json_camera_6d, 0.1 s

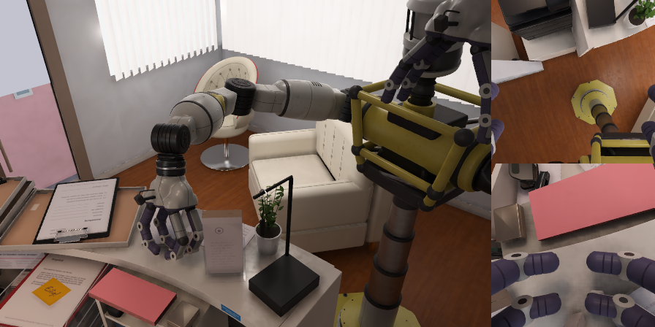R -217 264 1109, -3 99 14, -76 -12 64, 32, tips 29 -29 210, 29 29 211, -29 27 209, -29 -29 210. L 422 -115 832, -10 88 47, -53 -44 72, 202, tips 29 117 235, 29 -117 235, -29 -117 235, -29 117 235. Camera 835, -2 -85 -53
{"right": {"position": [-0.217, 0.264, 1.109], "rotation": [-0.646, 0.090, -0.758, -0.762, -0.117, 0.636], "gripper": 0.032, "thumb": [0.029, -0.029, 0.210], "index": [0.029, 0.029, 0.211], "middle": [-0.029, 0.027, 0.209], "ring": [-0.029, -0.029, 0.210]}, "left": {"position": [0.422, -0.115, 0.832], "rotation": [-0.843, 0.174, -0.508, -0.528, -0.444, 0.724], "gripper": 0.202, "thumb": [0.029, 0.117, 0.235], "index": [0.029, -0.117, 0.235], "middle": [-0.029, -0.117, 0.235], "ring": [-0.029, 0.117, 0.235]}}

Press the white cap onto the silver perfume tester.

{"right": {"position": [-0.216, 0.266, 1.109], "rotation": [-0.644, 0.091, -0.759, -0.764, -0.114, 0.635], "gripper": 0.032, "thumb": [0.029, -0.029, 0.211], "index": [0.029, 0.029, 0.210], "middle": [-0.029, 0.029, 0.210], "ring": [-0.029, -0.029, 0.210]}, "left": {"position": [0.422, -0.115, 0.832], "rotation": [-0.843, 0.175, -0.509, -0.529, -0.443, 0.724], "gripper": 0.202, "thumb": [0.029, 0.117, 0.235], "index": [0.029, -0.117, 0.235], "middle": [-0.029, -0.117, 0.235], "ring": [-0.029, 0.117, 0.235]}}
